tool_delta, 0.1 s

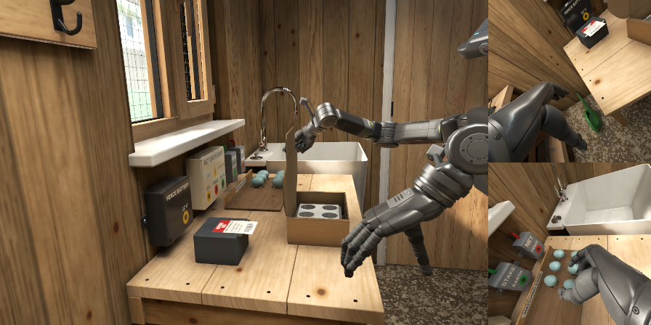R 158 242 1330, -78 62 2, 24 26 94, 31, tips 15 15 124, 15 79 125, 6 43 74, -10 40 66, -22 39 60. L 217 291 495, 0 100 0, 97 0 -24, 96, tips 15 12 123, 21 -106 124, 4 -106 125, -13 -107 122, -28 -104 102. Base. Camera 1209, -1 21 98, 100 5 0

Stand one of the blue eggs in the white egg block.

R498502501499501500499t500500500i500500500m500500500r500500500l500500500 L500500500500500500500 B500500500
